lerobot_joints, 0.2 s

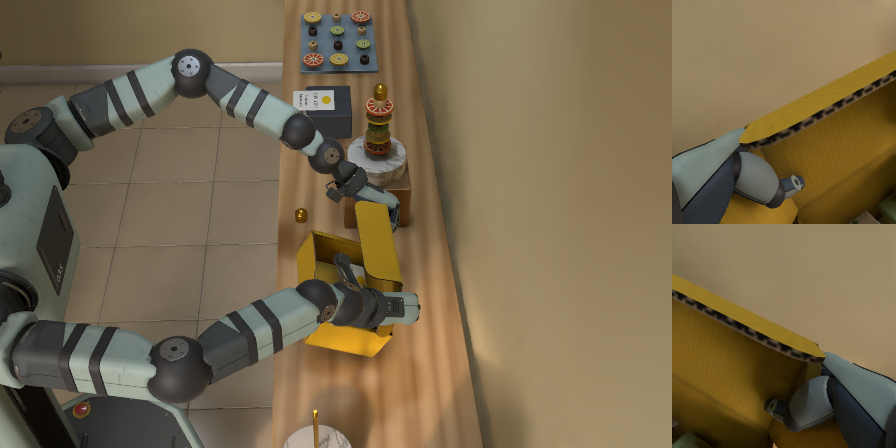R joints 93 20 82 59 38 5 -40, 706 -52 121, 8 46 -89, 100 -4 7, 0, tips 13 26 103, 19 37 104, 6 38 103, -8 36 47. L joints 107 25 50 68 19 -5 -20, 701 120 123, 9 -46 -88, -100 -7 -6, 0, tips 14 -25 104, 19 -37 103, 4 -36 103, -9 -36 47. Torso joints 738. Base. Camera 542 -844 1219, 4 68 -74, 100 -6 0
{"right_j1.pos": 92.9, "right_j2.pos": 19.9, "right_j3.pos": 81.7, "right_j4.pos": 59.2, "right_j5.pos": 37.8, "right_j6.pos": 4.8, "right_j7.pos": -39.6, "right_grip.pos": 0, "right_thumb_x.pos": 13.4, "right_thumb_y.pos": 26.3, "right_thumb_z.pos": 103.2, "right_index_x.pos": 18.8, "right_index_y.pos": 37.2, "right_index_z.pos": 103.8, "right_middle_x.pos": 5.9, "right_middle_y.pos": 37.9, "right_middle_z.pos": 103.1, "right_ring_x.pos": -8.1, "right_ring_y.pos": 35.8, "right_ring_z.pos": 46.8, "left_j1.pos": 107.4, "left_j2.pos": 24.5, "left_j3.pos": 49.7, "left_j4.pos": 68.2, "left_j5.pos": 19.0, "left_j6.pos": -5.2, "left_j7.pos": -20.2, "left_grip.pos": 0, "left_thumb_x.pos": 13.7, "left_thumb_y.pos": -24.9, "left_thumb_z.pos": 103.5, "left_index_x.pos": 19.0, "left_index_y.pos": -36.8, "left_index_z.pos": 103.1, "left_middle_x.pos": 4.2, "left_middle_y.pos": -35.6, "left_middle_z.pos": 103.5, "left_ring_x.pos": -8.5, "left_ring_y.pos": -36.2, "left_ring_z.pos": 47.3, "t1.pos": 738.3, "forward.pos": 0.0, "left.pos": 0.0, "turn_left.pos": 0.0}

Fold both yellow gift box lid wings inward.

{"right_j1.pos": 92.3, "right_j2.pos": 24.6, "right_j3.pos": 81.5, "right_j4.pos": 69.1, "right_j5.pos": 33.6, "right_j6.pos": 11.9, "right_j7.pos": -39.2, "right_grip.pos": 0, "right_thumb_x.pos": 14.0, "right_thumb_y.pos": 36.5, "right_thumb_z.pos": 99.7, "right_index_x.pos": 16.7, "right_index_y.pos": 30.6, "right_index_z.pos": 100.4, "right_middle_x.pos": 4.1, "right_middle_y.pos": 34.9, "right_middle_z.pos": 101.0, "right_ring_x.pos": -8.1, "right_ring_y.pos": 35.8, "right_ring_z.pos": 46.7, "left_j1.pos": 108.5, "left_j2.pos": 27.7, "left_j3.pos": 49.0, "left_j4.pos": 76.1, "left_j5.pos": 15.8, "left_j6.pos": 2.9, "left_j7.pos": -21.9, "left_grip.pos": 0, "left_thumb_x.pos": 14.5, "left_thumb_y.pos": -36.7, "left_thumb_z.pos": 100.3, "left_index_x.pos": 17.4, "left_index_y.pos": -34.0, "left_index_z.pos": 101.9, "left_middle_x.pos": 3.6, "left_middle_y.pos": -29.4, "left_middle_z.pos": 99.8, "left_ring_x.pos": -8.5, "left_ring_y.pos": -36.2, "left_ring_z.pos": 47.2, "t1.pos": 738.0, "forward.pos": 0.0, "left.pos": 0.0, "turn_left.pos": 0.0}
